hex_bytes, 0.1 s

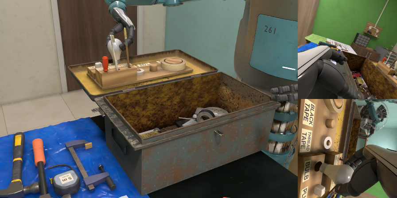R -113 317 1051, -40 66 -63, 86 4 -51, 47, tips 14 15 124, 21 78 125, 4 77 125. L 357 316 683, -60 39 70, 79 12 61, 96, tips 15 12 123, 21 -106 124, 4 -106 125. Base. Camera 1321, 1 45 89, 100 -2 0

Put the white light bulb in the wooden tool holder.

813801811800800800A90800800800800800800800800800800800800800800800000800800800800800800800800800800800800
